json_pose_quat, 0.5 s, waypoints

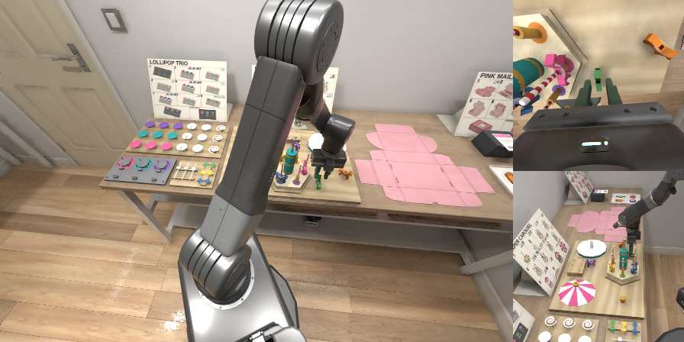R 250 -448 78, 0 0 -100, -47 -88 0, 27. Camera -99 -32 685, 59 -24 -77, -38 -92 0
{"arm": {"position": [0.250, -0.448, 0.078], "rotation": [0.000, -0.970, 0.241, -0.001], "gripper": 0.027}}

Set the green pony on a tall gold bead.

{"arm": {"position": [0.251, -0.447, 0.054], "rotation": [0.001, -0.970, 0.241, 0.000], "gripper": 0.009}}
